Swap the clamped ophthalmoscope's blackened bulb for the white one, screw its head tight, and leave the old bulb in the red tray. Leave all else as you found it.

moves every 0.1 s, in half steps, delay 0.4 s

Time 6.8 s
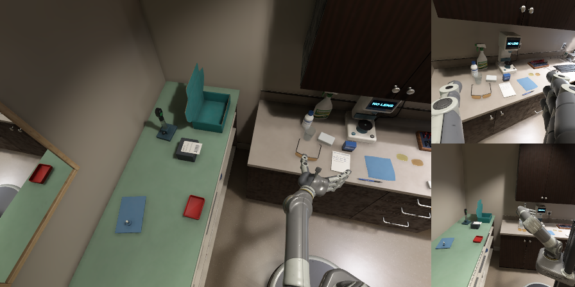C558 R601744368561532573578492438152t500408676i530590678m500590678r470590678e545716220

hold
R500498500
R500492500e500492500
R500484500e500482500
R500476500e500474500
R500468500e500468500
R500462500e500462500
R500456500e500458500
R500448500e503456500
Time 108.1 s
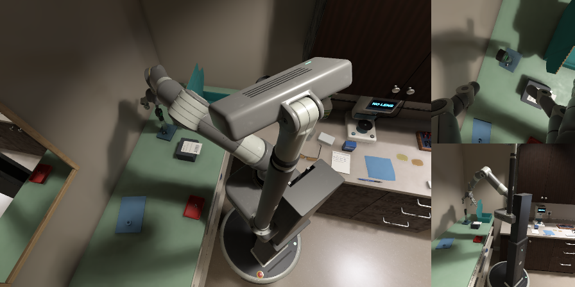C558 R408736458473593524596525514089t500443676i530625657m500555678r470625657e474631363

hold
hold
hold
R499500502
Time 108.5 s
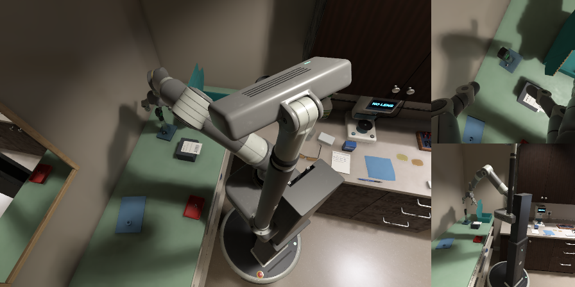C558 R409735457472593525595524518089t500443676i530625657m500555678r470625657e474630363

hold
hold
hold
hold
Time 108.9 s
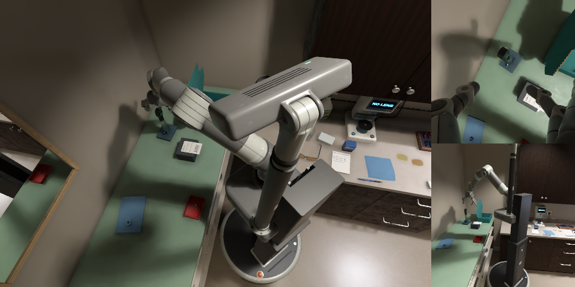C558 R409735457472593524595524518089t500443676i530625657m500555678r470625657e474630363

hold
hold
hold
hold
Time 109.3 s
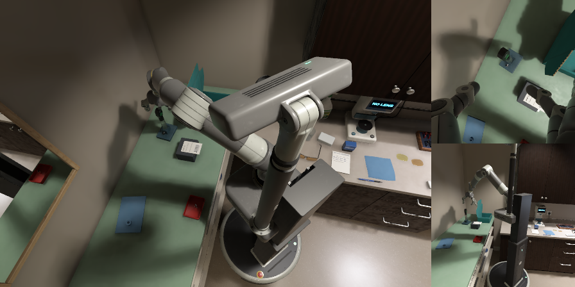C558 R408735457472593524595524518089t500443676i530625657m500555678r470625657e474630363

hold
hold
hold
hold
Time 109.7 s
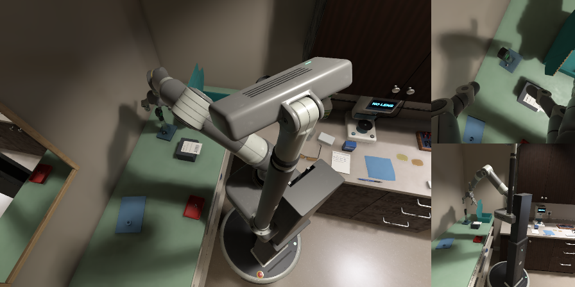C558 R408735457472593524595524518089t500443676i530625657m500555678r470625657e474630363

done
